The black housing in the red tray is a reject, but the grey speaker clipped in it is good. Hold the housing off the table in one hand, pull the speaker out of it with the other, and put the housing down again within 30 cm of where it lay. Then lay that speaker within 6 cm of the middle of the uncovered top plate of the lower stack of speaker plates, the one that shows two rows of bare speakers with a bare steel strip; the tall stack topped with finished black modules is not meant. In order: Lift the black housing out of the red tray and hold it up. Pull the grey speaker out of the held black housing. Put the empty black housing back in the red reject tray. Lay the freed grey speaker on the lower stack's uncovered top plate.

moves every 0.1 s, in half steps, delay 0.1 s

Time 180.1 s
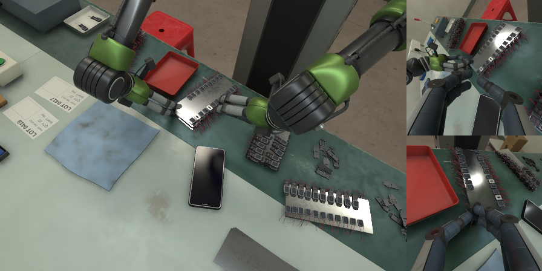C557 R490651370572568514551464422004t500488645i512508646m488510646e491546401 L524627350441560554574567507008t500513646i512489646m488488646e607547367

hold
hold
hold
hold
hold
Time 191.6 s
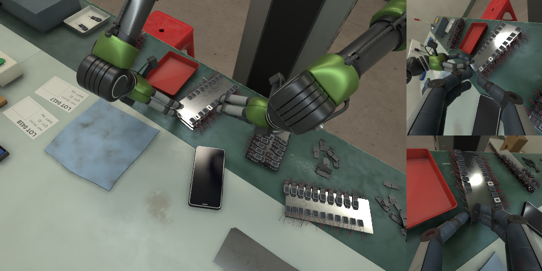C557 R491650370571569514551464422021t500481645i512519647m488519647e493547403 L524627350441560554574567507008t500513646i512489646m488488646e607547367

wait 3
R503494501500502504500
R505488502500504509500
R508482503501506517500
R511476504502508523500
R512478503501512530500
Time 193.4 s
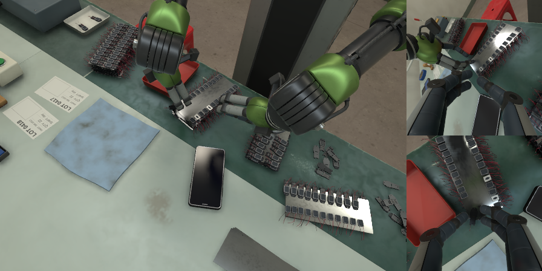C557 R497643371526596507545494411021t500480645i512519647m488519647e503548427 L524627350441560554574567507008t500513646i512489646m488488646e607547367

R503498501501502506500
hold
hold
hold
hold
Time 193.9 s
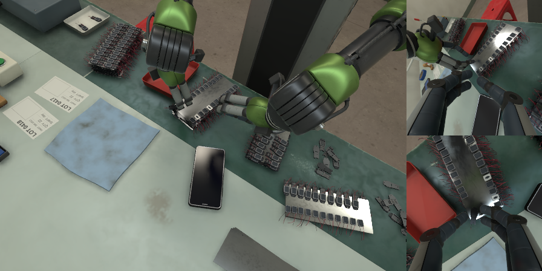C557 R497643371522597507544496410021t500480645i512519647m488519647e503548427 L524627350441560554574567507008t500513646i512489646m488488646e607547367

Rt500497501i500503501m500503501
Rt500484505i500516504m500516504
Rt500464505i500535504m500531504
Rt500454500i500542501m500545500
Rt500465496i500538496m500536497
Rt500478495i500524495m500525495
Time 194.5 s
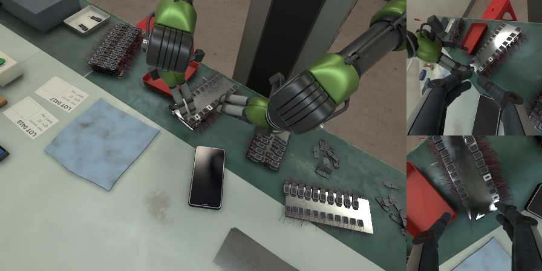C557 R497643371522597507544496410110t500435649i512562650m488562650e503548427 L524627350441560554574567507008t500513646i512489646m488488646e607547367

hold
hold
hold
Rt500508500i500492500m500492500
Rt500512500i500488500m500488500
Rt500511500i500489500m500489500
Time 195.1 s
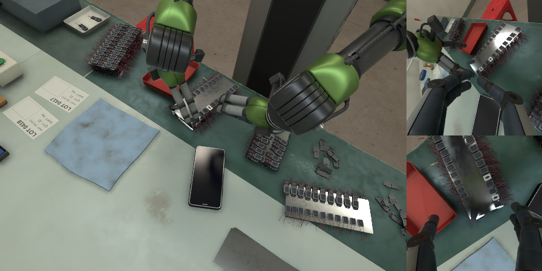C557 R497643371522597507544496410121t500430646i512568647m488568647e503548427 L524627350441560554574567507008t500513646i512489646m488488646e607547367

Rt500510499i500490499m500489499
Rt500510500i500489500m500489500
Rt500510500i500489500m500489500
Rt500511500i500488500m500488499
Rt500511498i500489496m500488495
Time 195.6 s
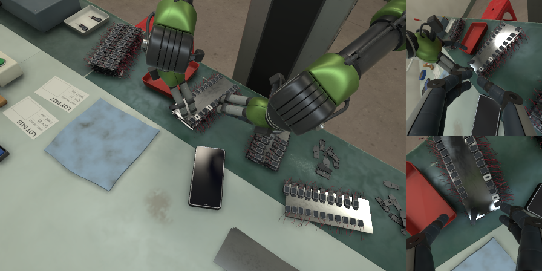C557 R497643371522597507544496410086t500447646i512551647m488550647e503548427 L524627350441560554574567507008t500513646i512489646m488488646e607547367

Rt500511494i500488491m500488490
Rt500512487i500487485m500487486
Rt500512486i500489488m500489489
Rt500511490i500490493m500490494
Rt500511495i500490498m500491498
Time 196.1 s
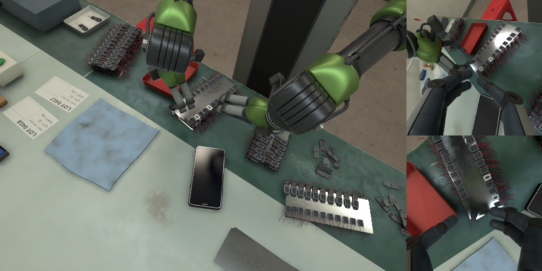C557 R497643371522597507544496410046t500466632i512530632m488529632e503548427 L524627350441560554574567507008t500513646i512489646m488488646e607547367

Rt500510498i500488499m500492499
Rt500506500i500494500
Rt500505500i500495500m500495500
Ri500499500m500499500
Rt500504498i500497499m500497499
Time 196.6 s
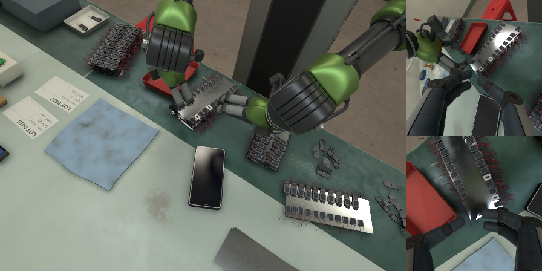C557 R497643371522597507544496410024t500478630i512519631m488520631e503548427 L524627350441560554574567507008t500513646i512489646m488488646e607547367

Rt500503500i500499500m500498500
Rt500504498i500497499m500497499
Rt500501500i500500501m500499500
Rt500500501i500501500
Ri500501500
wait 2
R501508502
R501520502
R501528502
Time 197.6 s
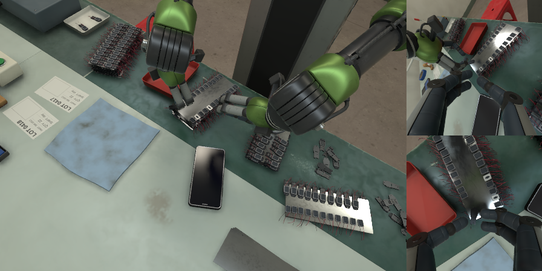C557 R497643371522597507544497410019t500482630i512518630m488517630e503548427 L524627350441560554574567507008t500513646i512489646m488488646e607547367

R500532500
R501534502
R500532500
R501522502
hold
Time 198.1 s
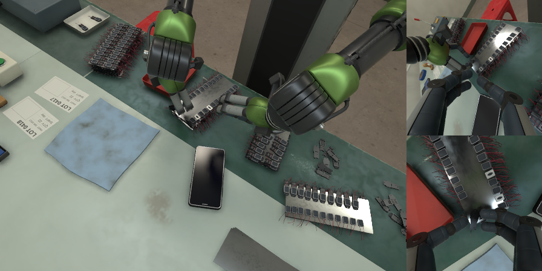C557 R497650371522597507544496410019t500482630i512518630m488517630e502548423 L524627350441560554574567507008t500513646i512489646m488488646e607547367

R501504502
hold
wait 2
R500504500
R500508500
R501510502
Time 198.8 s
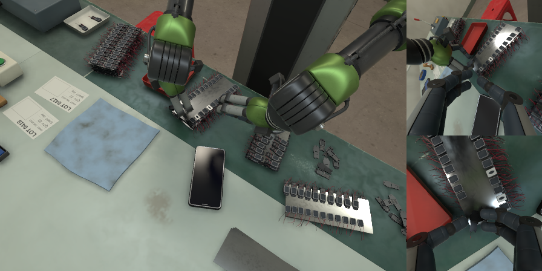C557 R497651371522597507544496410019t500482630i512518630m488517630e502548423 L524627350441560554574567507008t500513646i512489646m488488646e607547367

R501510502
hold
hold
hold
hold
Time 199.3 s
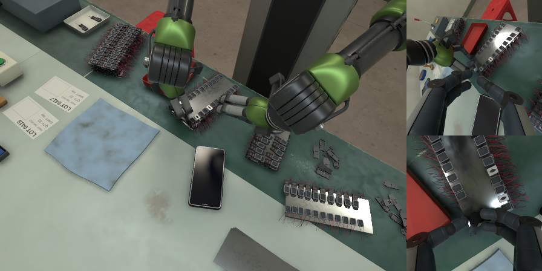C557 R497653371522597507544496410019t500482630i512518630m488517630e502549422 L524627350441560554574567507008t500513646i512489646m488488646e607547367

Rt500505500i500495500m500496501
hold
Rt500505500i500495500m500495500
Rt500501500i500495500m500495500
Rt500499500i500495500m500495500
Ri500495500m500499500
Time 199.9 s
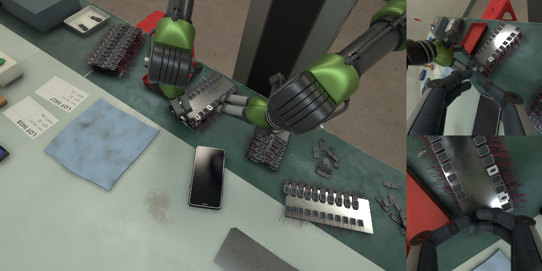C557 R497652371522597507544496410008t500486630i512510631m488511631e502549422 L524627350441560554574567507008t500513646i512489646m488488646e607547367

Ri500495500m500501500
Rt500501500i500498500m500499500
Rt500503498i500500499m500497499
Rt500504498i500499499m500496499
Rm500496498
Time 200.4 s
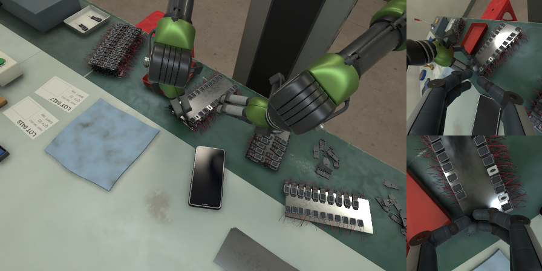C557 R497652371522597507544496410004t500487629i512507630m488510631e502549422 L524627350441560554574567507008t500513646i512489646m488488646e607547367

Rt500503498i500499499
Rt500504498i500499499m500496498
hold
hold
hold
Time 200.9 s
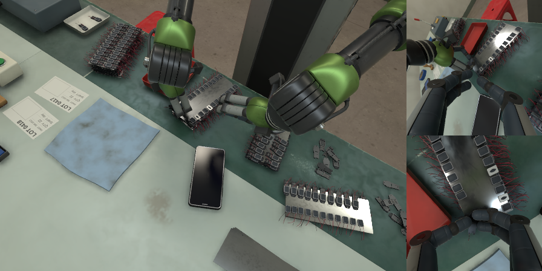C557 R497652371522597507544496410003t500488629i512505629m488511631e502549422 L524627350441560554574567507008t500513646i512489646m488488646e607547367

R502496499
R502494499
R503492501
R501492502
R501490502
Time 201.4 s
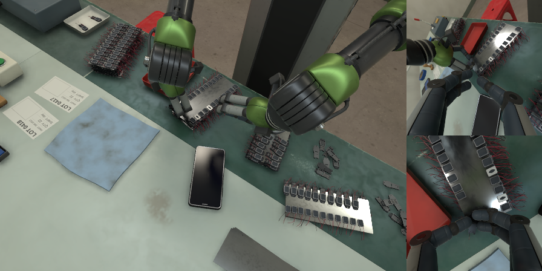C557 R497652371522597507544497410003t500488629i512505629m488511631e502549422 L524627350441560554574567507008t500513646i512489646m488488646e607547367

R500488500
R500488500
hold
R501494502
hold
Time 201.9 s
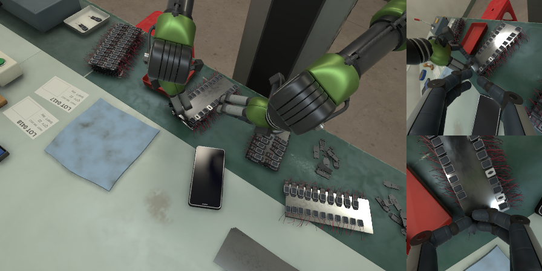C557 R497650371522597507544496410003t500488629i512505629m488511631e502548423 L524627350441560554574567507008t500513646i512489646m488488646e607547367

hold
hold
Ri500499500m500494497
Rt500507496i500497498m500491495
Rt500509495i500495497m500490494
hold
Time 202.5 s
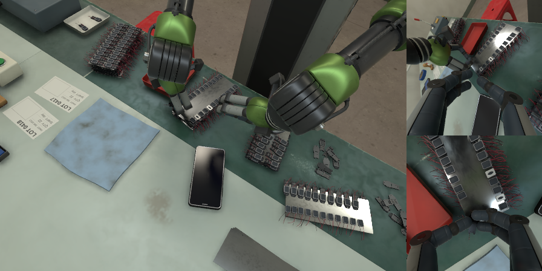C557 R497650371522597507544496410002t500488628i512503627m488511631e502548424 L524627350441560554574567507008t500513646i512489646m488488646e607547367

Rt500509495m500489494
hold
Rt500509495i500499500m500488493
hold
R500498500
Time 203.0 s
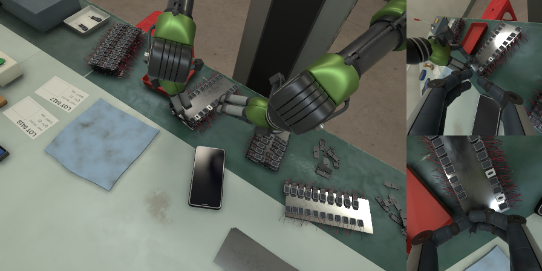C557 R497650371522597507544496410000t500489628i512500626m488512632e502548424 L524627350441560554574567507008t500513646i512489646m488488646e607547367

R500486500 L495496498500496500500
R500470500500502500500 L488494494500490500500
R503460496499510498500 L477488489497480499500
R505456491497520499500 L470486483497472499500
R505468482496532497500t500508496m500487492 L464482480497466499500
R506482480495542498500 L462478476498462501500
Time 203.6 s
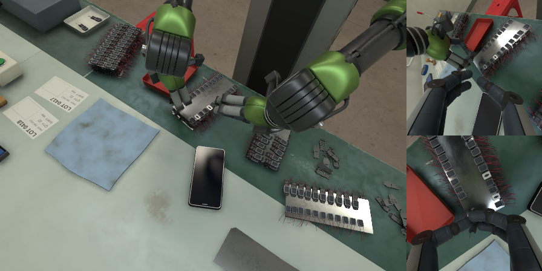C557 R497644370523597505538496408000t500489628i512500626m488512632e503548427 L521625348436561547573567514008t500513646i512489646m488488646e608547367

R504494476496548497500 L462476476500460500500
R503498474499550498500 L461474474501460502500
R503498474499550498500 L464474475503460501500
R503498474501550497500 L466474476503460501500
R501496475501552497500 L469472477504460500500
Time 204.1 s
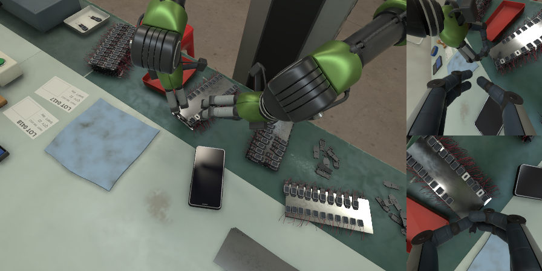C557 R498642365524597496507494400000t500489629i512500626m488511632e503548425 L513621342426561528567567533008t500513646i512489646m488488646e609546368

R500496478503552496500 L470472479505460502500
R499494479505552496500 L472470478507460501500
R500494480505550496500 L473470480508462503500
R500494480506550495500 L474468479510462502500
R498494481509550496500 L477470480510462502500
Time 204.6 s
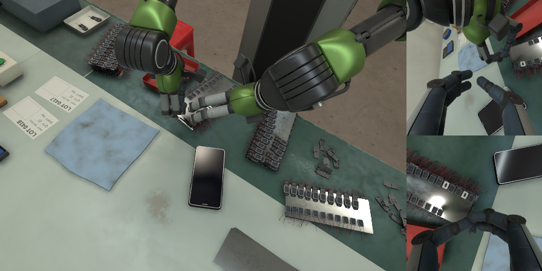C557 R498642360524597490472496404000t500489629i512500626m488511632e503548423 L507615337420560510555565552008t500513646i512489646m488488646e611546368

R498494481511550495500m500486491 L481468483512462501500
R498492481511550495500 L482470484512462501500
R497492484512550492500 L482468486512462503500
R498492486512550492500 L484468485514462502500
R498490486514548491500 L486468489517464503500
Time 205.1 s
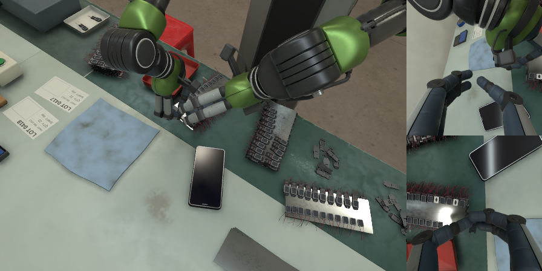C557 R497640356523597489442505419000t500489629i512500626m488511632e502549420 L503609333420559493539561570008t500513646i512489646m488488646e613546368

R499490485515548490500 L488468488517464503500
R499488483515546490500 L489470492517466503500
R499488485517546490500 L489470492519466502500
R498488487519546489500 L490470494519466502500
R498488487520546486500 L491470495521466501500
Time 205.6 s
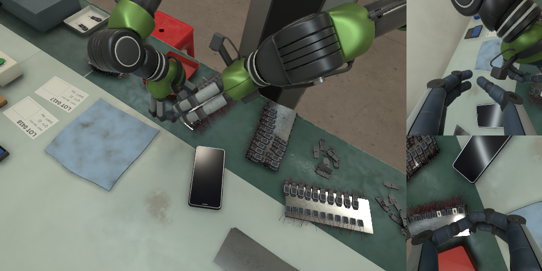C557 R497638353526596491420517443000t500489629i512500626m488511632e501549417 L500603330422560481519552583008t500513646i512489646m488488646e614545368

R500488487520546486500 L494470496521466501500
R499486485519546484500 L496472500523468502500
R502484486521544483500 L496470502523468502500
R502484486521544483500 L497472504525468501500
R502482486523542483500 L497470504525468501500
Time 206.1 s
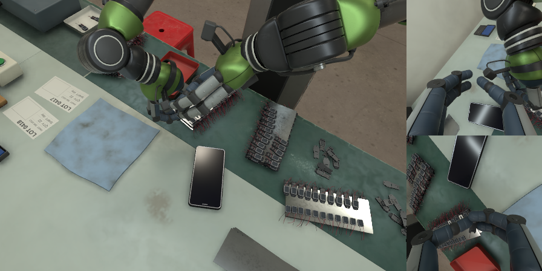C557 R497636350534594496409531473000t500489629i512500626m488511632e499548414 L499598330427562473499539592008t500513646i512489646m488488646e616545368

R502482486522542481500 L498472505526470503500
R501480484524540480500 L497472508526472503500
R501478484523540478500 L498472510528472502500
R501478484525538477500 L499472512528472502500
R502476481524538475500 L500472513529472501500
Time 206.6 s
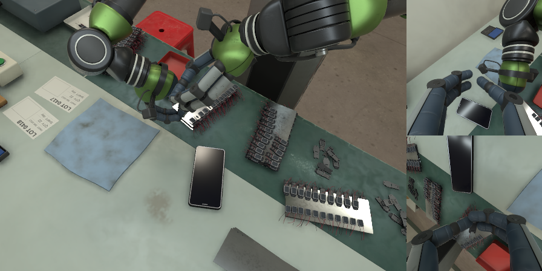C557 R497632347545589499411545505000t500489629i512500626m488511632e497548412 L498592330432567470479521595008t500513646i512489646m488488646e617545368

R502474481523538474500 L501472517529474501500
R502472481523538474500 L500472518529474501500
R500470480523536474500 L500472520529476501500
R499468479524534471500 L500474520529478501500
R496466478523532469500t500507496m500486490 L501478517525482501500
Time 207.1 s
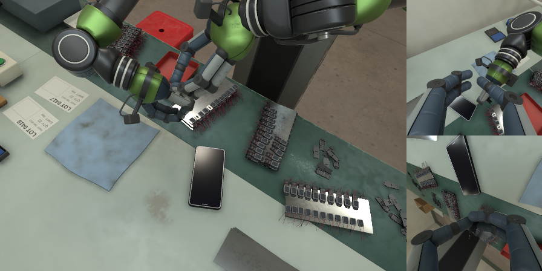C557 R498627343560580500425556535000t500489629i512500626m488511632e495548409 L498587333436572472462502592008t500513646i512489646m488488646e619544368

R496466478524532466500 L501482515521486501500
R493464477522532467500
R492462477523532465500
R492460477523530465500
R489458477522528463500
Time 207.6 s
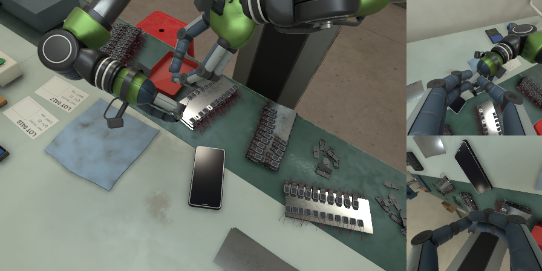C557 R497620338576565497449563559000t500488630i512500626m488510630e491547406 L498585335438575475455492589008t500513646i512489646m488488646e620544368

R486456476520526464500
R484456476519524465500
R488466484513518472500
Rt500509495m500488493
hold
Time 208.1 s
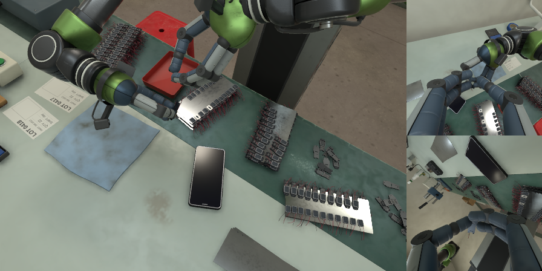C557 R495611334588546491474563573000t500488630i512500626m488510630e488546403 L498585336438574475455492589008t500513646i512489646m488488646e620544368

hold
hold
hold
hold
R493484494506508488500
R485470487510514475500
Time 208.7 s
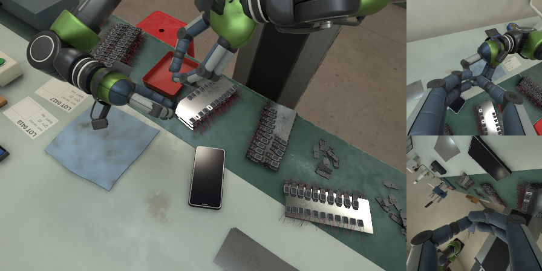C557 R494611333589544490477563574000t500488630i512500626m488510630e488546403 L498585336438574475455492589008t500513646i512489646m488488646e620544368

R476458483515518466500
R476458483514518465500
R480464485510514471500
R486472489508512479500
R493482494505506487500
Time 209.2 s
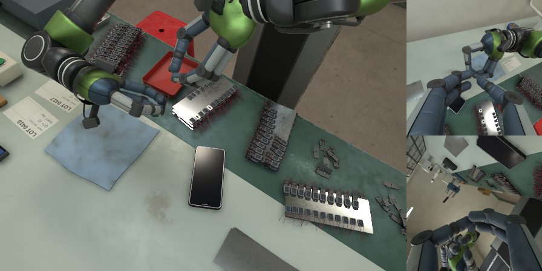C557 R490603330595526483498559581000t500488630i512500626m488510630e485545401 L498585336438574475455492589008t500513646i512489646m488488646e620544368

hold
R500496500t500510494i500499500m500488494
hold
hold
hold
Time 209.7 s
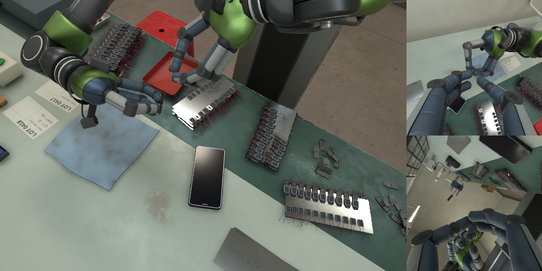C557 R489602329596523482501558582000t500489630i512500627m488511631e484545401 L498585336438574475455492589008t500513646i512489646m488488646e620544368

hold
R501506502e501508502 L501506502e500508500
R501520502e501520502 L503520501e500520500
R501536502e501538502 L503538501e500538500
R503554501e496550497 L503554501e500550500
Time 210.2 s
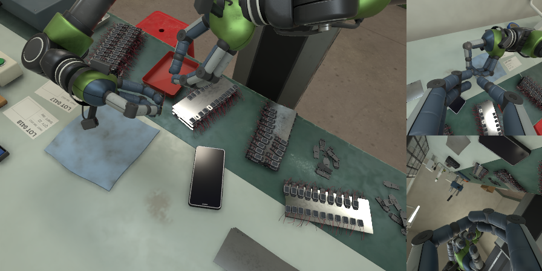C557 R489604329596524482501558582000t500489630i512500627m488511631e484548401 L498587336438574475455492589008t500513646i512489646m488488646e620546368

R503568501e492554493 L501568502e500558500
R503570501e491556491 L501570502e500560500
R501564502e496558495 L501564502e500560500
R501558502e500558500 L501558502e500560500
R501558502e500558500 L501558502e500558500
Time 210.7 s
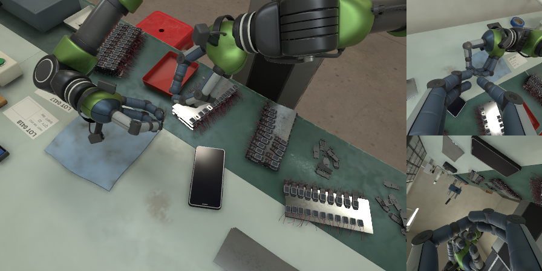C557 R489617329596523483501558582000t500489629i512500627m488511631e483559400 L498600336438575475455492589008t500513646i512489646m488488646e620558368

R501556502e501558502 L501556502e498558501
R501556502e500558500 L503556501e498558501
R500556500e500558500 L503556501e500558500
R503556501e501558502 L503556501e500558500
R503552501e504560505 L501552502e500558500
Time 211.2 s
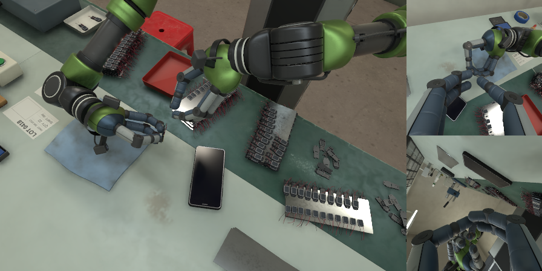C557 R489629329596523483501558582000t500489629i512500627m488511631e483570400 L498612336438575475455492589008t500513646i512489646m488488646e620569368

R503542501e511560510 L501542502e498556501
R501526502e509542509
hold
hold
hold
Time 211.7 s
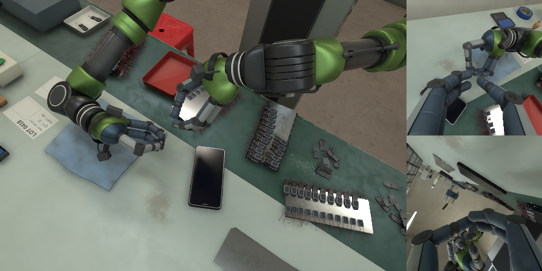C557 R489634329596523482501558582000t500489629i512500627m488511631e484578401 L498617336438574475455492589008t500513646i512489646m488488646e620576368

L497508499502498504500
L495512498503496505500
L489518496504492509500
L488520497505490511500
L487522495505492511500
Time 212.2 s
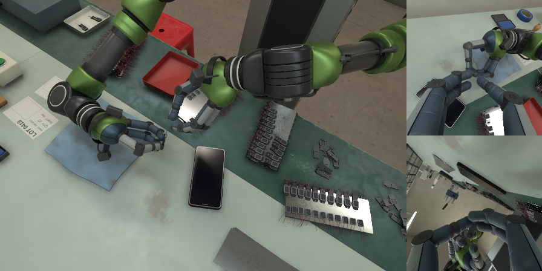C557 R489634329596523483501558582000t500489629i512500627m488511631e484578401 L496619335436573475452488587008t500513646i512489646m488488646e620576368

L487522495504494509500
L487518495
L488516497502498504500
L489514496
L489512496
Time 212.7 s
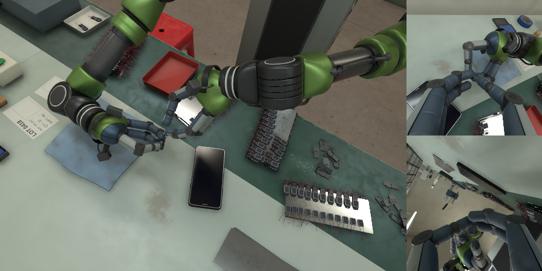C557 R489634329596523483501558582000t500489629i512500627m488511631e484578401 L494623334434570474451484586008t500513646i512489646m488488646e618577367

L492510497
L492508497
hold
hold
hold
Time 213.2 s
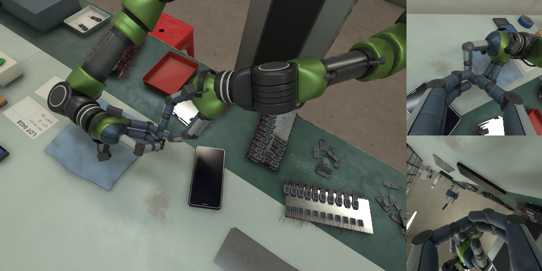C557 R489634329596523483501558582000t500489629i512500627m488511631e484578401 L492624333434570474450484585008t500513646i512489646m488488646e616578366

L501500502
hold
L501500502
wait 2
L503500501502500499500
L503500501504500500500
hold
L503500501504500500500
L503500501504500500500
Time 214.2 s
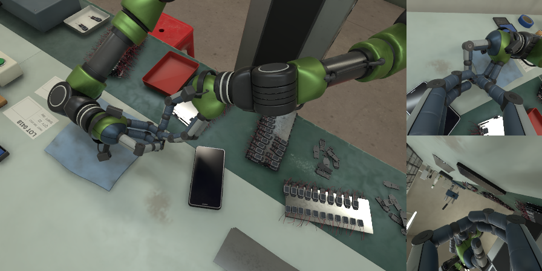C557 R489634329596523483501558582000t500489629i512500627m488511631e484578401 L492625333434571476450483585008t500513646i512489646m488488646e616578367

L505500502506500499500
hold
hold
Rt500510493m500487494
hold
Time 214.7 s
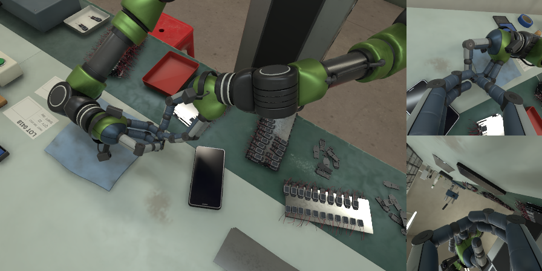C557 R489634329596523483501558582000t500489629i512500627m488511631e484578401 L493625333434572478450480585008t500513646i512489646m488488646e616578367

hold
Lt500486494i500515492m500515492
hold
Rt500509495m500486491 Lt500489496i500512493m500512493
Lt500493498i500509494m500507496
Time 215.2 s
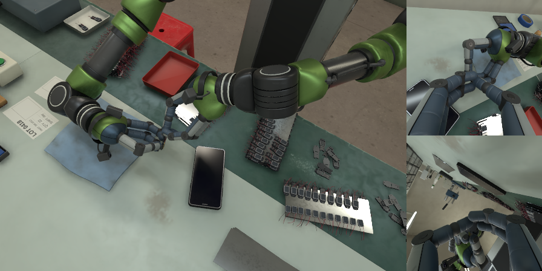C557 R489634329596523482501558582000t500490628i512500627m488511633e484578401 L493625333434572478450480585000t500504642i512500640m488497641e616578367

Lt500495498i500508494
Li500505497
Li500502498
Li500501499
hold
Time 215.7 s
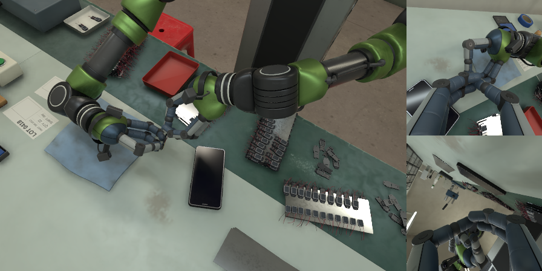C557 R489634329596523483501558582000t500490629i512500627m488511633e484578401 L493625333434572478450480585000t500504643i512502638m488498641e616578367

Li500502499
hold
hold
Rm500485490 Lt500499500i500495504m500496504
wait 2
Li500497503
Li500497504
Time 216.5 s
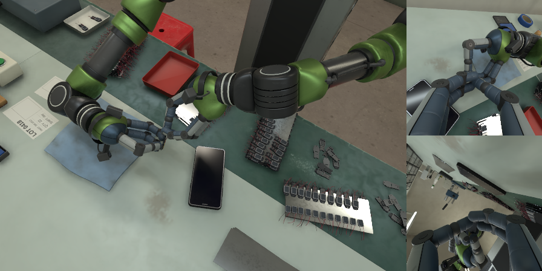C557 R489634329596523483501558582000t500489629i512500627m488511632e484578401 L493625333434572478450480585000t500504643i512498642m488494645e616578367

Li500498503
Li500501499
Lt500498499
Lt500497499
Lt500498499
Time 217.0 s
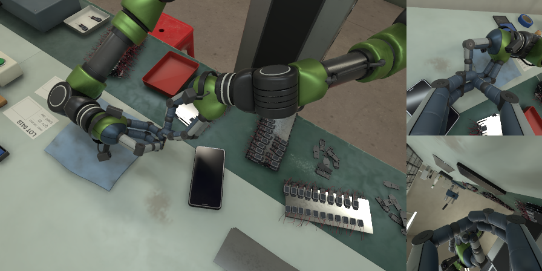C557 R489634329596523483501558582000t500489629i512500627m488511632e484578401 L493625333434572478450480585000t500504643i512497644m488494645e616578367

Lt500498499
hold
Rt500508496i500499500m500485490 Lt500498499
hold
hold
L502500499501502502500t500499499i500501499
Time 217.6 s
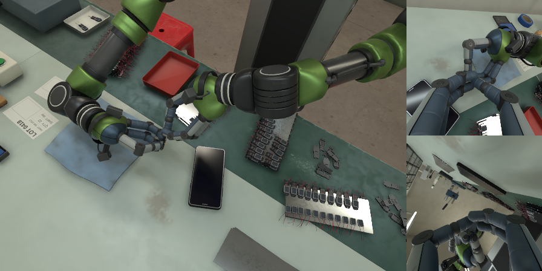C557 R489634329596523483501558582000t500489630i512499627m488511632e484578401 L493625333434572478450480585000t500503643i512497644m488493645e616578367

L504500500501504506500t500499500
L504502500501504511500t500500501i500502498
L506502499502504513500t500499500
L506502499502506513500t500500499i500501499
L506502499502506513500i500500501
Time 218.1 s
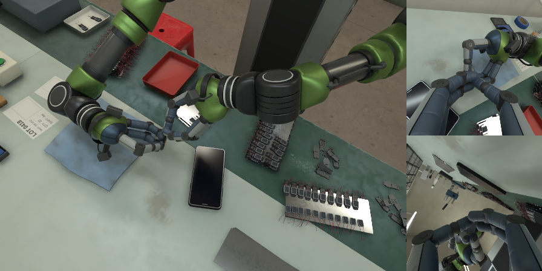C557 R489634329596523483501558582000t500489630i512499627m488510631e484578401 L493625333430569480453477586000t500504643i512498642m488493645e616577368

Rt500510494i500499499 L506502499502506513500i500499502
L506502499500504513500t500499500i500499502
L506502499500504513500t500498500
L506502499501504511500t500496500
Lt500496499i500500499
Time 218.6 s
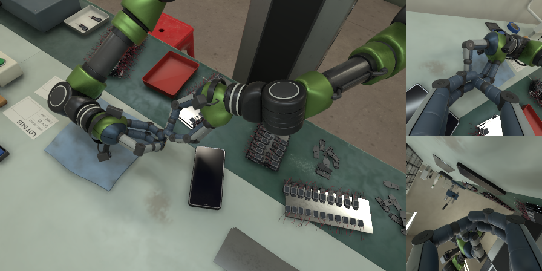C557 R489634329596524482501558582000t500489630i512499627m488510631e484578401 L494626333424562483459473587000t500504643i512497644m488493645e616577370

L503500501500502504500t500496498
Li500501497
Lt500497497
hold
hold
